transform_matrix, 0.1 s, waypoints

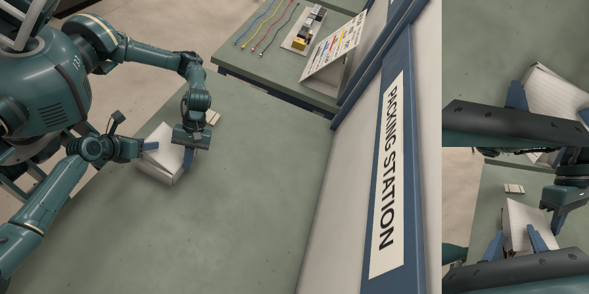R 334 37 92, 31 78 -54, 92 -10 37, 48. L 464 46 54, 10 -41 -91, -97 -24 0, 0. Base. Camera 630 -414 747, -11 64 -76, 92 35 16
right matrix: -0.233 0.923 0.308 0.334 0.616 -0.105 0.780 0.037 0.752 0.371 -0.544 0.092; gripper: 0.048
left matrix: 0.215 -0.971 0.102 0.464 -0.882 -0.238 -0.408 0.046 0.420 -0.002 -0.907 0.054; gripper: 0.000
base: 0.000 0.000 0.000

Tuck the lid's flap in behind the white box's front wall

right matrix: -0.199 0.935 0.293 0.334 0.636 -0.104 0.765 0.037 0.746 0.338 -0.574 0.080; gripper: 0.046
left matrix: 0.228 -0.968 0.105 0.465 -0.878 -0.251 -0.406 0.047 0.420 0.000 -0.908 0.054
